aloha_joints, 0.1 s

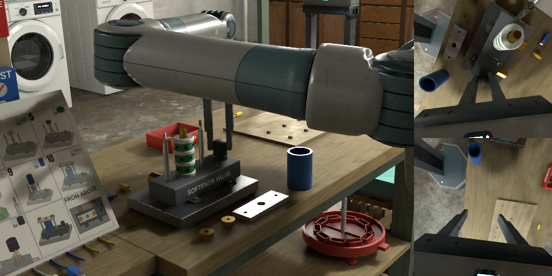R joints 116 54 -96 117 -70 97 -26, 505 -287 239, 0 0 -100, 100 -1 0, 90. L joints 96 22 -93 100 -85 88 -155, 582 41 103, 0 0 -100, 81 59 0, 31. Torso joints 674. Base. Camera -237 949 538, 65 -69 -32, -74 -68 -4
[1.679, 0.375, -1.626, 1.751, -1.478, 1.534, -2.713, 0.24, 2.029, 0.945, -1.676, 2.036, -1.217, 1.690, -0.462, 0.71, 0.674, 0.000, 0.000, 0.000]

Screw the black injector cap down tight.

[1.679, 0.376, -1.626, 1.752, -1.477, 1.535, -2.713, 0.34, 2.029, 0.945, -1.676, 2.036, -1.217, 1.690, -0.462, 0.71, 0.674, 0.000, 0.000, 0.000]
